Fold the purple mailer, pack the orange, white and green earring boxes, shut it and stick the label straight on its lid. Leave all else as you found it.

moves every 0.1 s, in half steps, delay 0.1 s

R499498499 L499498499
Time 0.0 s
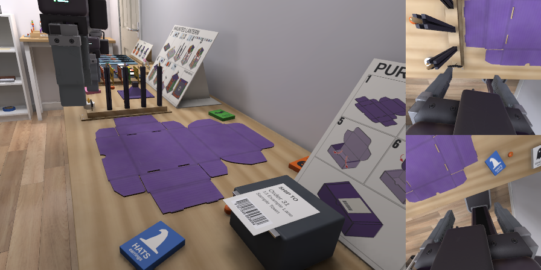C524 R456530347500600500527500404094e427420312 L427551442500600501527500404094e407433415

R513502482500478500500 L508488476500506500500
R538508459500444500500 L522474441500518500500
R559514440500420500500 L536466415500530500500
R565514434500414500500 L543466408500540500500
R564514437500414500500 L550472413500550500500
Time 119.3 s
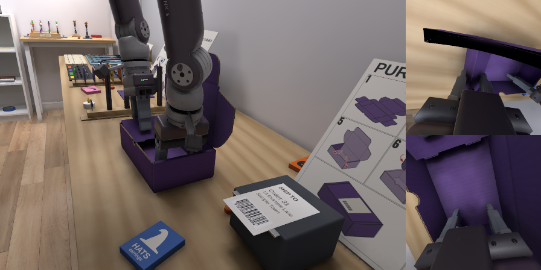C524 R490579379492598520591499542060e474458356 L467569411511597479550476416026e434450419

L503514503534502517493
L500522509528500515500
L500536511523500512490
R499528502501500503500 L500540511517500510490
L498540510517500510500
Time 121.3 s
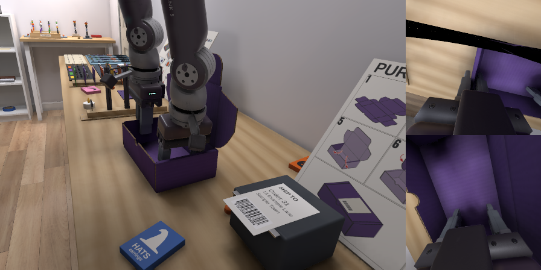C524 R491579379491598520591500542060e475458356 L467571413495599509550510414016e440451407

R490518498 L501500498492500499510
R486528498 L502496496484500493505
R484530497501500503500 L502494496476500490500
L502496501477500488500
L502502501484500491500
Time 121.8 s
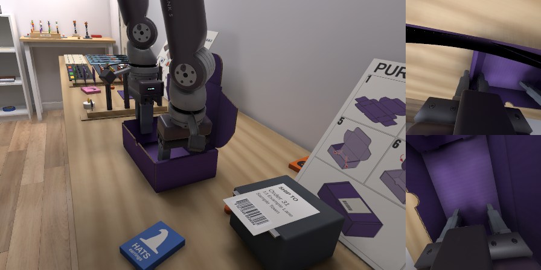C524 R491579379492598521591499542060e475458356 L468570412502600496550496413021e439449410

L499510502493498495500
L497520501
L497528501503500503500
L496524505515500511500
L492516509528500517492
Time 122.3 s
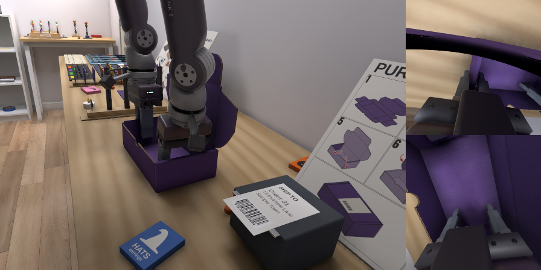C524 R491579379492598520591499542060e475458356 L468574412503600493550492414021e440452413

L493510512530500516500
L493506510527500514493
L495506507523500512500
L495508507523500512500
L496508505517500510504
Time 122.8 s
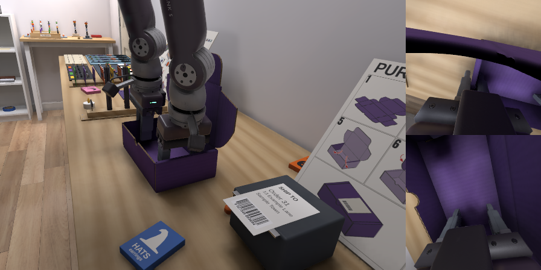C524 R491579379492598520591499542060e475458356 L467575414492599513550515415017e442456406

hold
L497508503510500507490
L497508503508500506491
hold
hold
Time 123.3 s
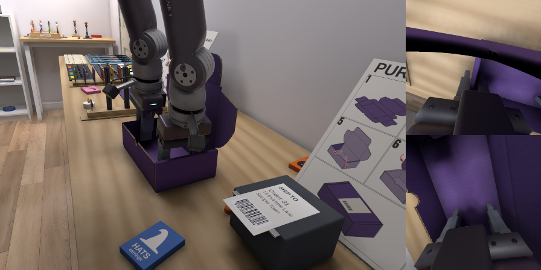C524 R491579379492598520591499542059e475458356 L467575414491598515549518415018e442457405

hold
hold
L495502507508502506510
L493496510510502507509
L494488508513504506500
L494486508516506507504
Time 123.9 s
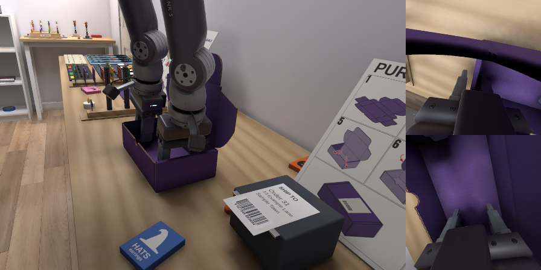C524 R491579379492598520591499542059e475458356 L466576415489598518548521415029e443457404

L493486510518506510500
L493484512518506510511
L495486511518508510500
L496488509516510509506
L495486511514512508500
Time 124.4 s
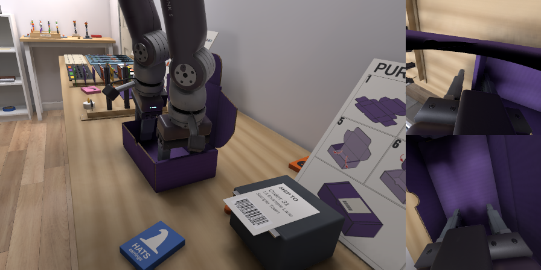C524 R491579379492597521591499542059e475458356 L466573416484593532541536416048e443458400

L496486509515512506506
L496486509516512507500
L498486510515514506507
L500484511514524508500
L505484509516534509509
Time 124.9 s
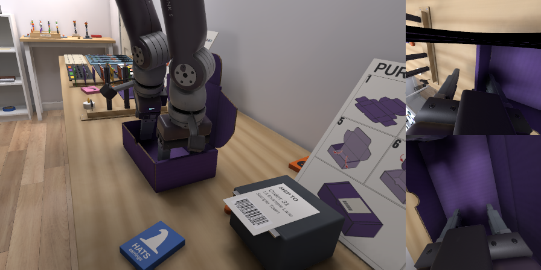C524 R491579379491597521591499542059e475458356 L466570418484588545530547417065e443459396

L506484511518538508500
L508484508516540507506
L508486506514544508500
L511490500509550508500
L511492500507552510500
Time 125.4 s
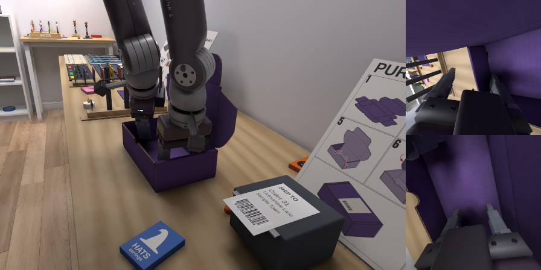C524 R491579379491597521591499542059e475458356 L468567419495581558501558418082e441458390

L511492500507552510504
L507496499506552511500
L507500494503552512500
L505502493501552512500
L503504493499550513495
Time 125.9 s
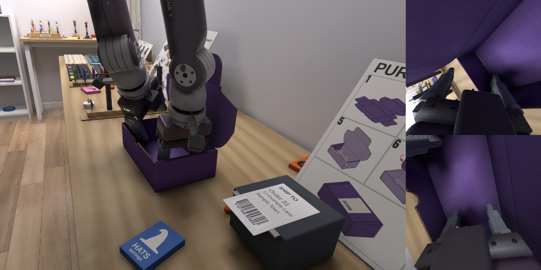C524 R491579379491597521591499542059e475458356 L473566416519580557458559431087e439455388

L500508496495542515500
L497512501490532517500
L494514504487520519500
L491516505488510517500
L490516507494506513500
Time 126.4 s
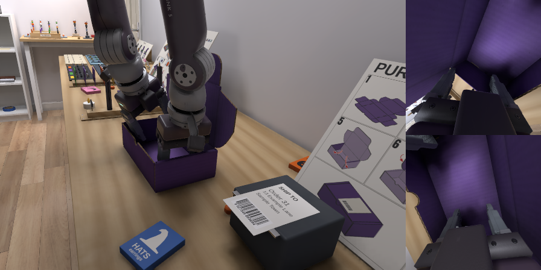C524 R491579379491597521591499542059e475458356 L474567414525587543435548441082e439452392

L490516507497504512500
hold
L492514508
hold
hold
